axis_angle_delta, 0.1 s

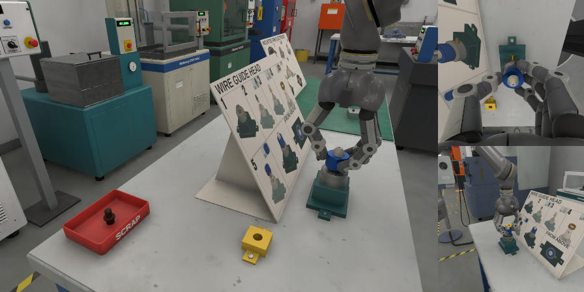R 261 -339 964, 0 0 -100, -61 79 0, 38, tips 0 -27 175, 30 19 176, 0 34 179, -30 20 176. Base. Camera 671 30 1236, -33 -83 -46, -93 37 0

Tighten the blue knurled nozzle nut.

position: -0.2 0.0 -0.1; rotation: 0.00 0.00 -1.00 27.0; gripper: 2.3; thumb: 0.0 1.2 -0.4; index: 0.0 0.0 0.0; middle: 0.0 -1.6 -0.4; ring: 0.0 0.0 0.0
base: 0.0 0.0 0.0
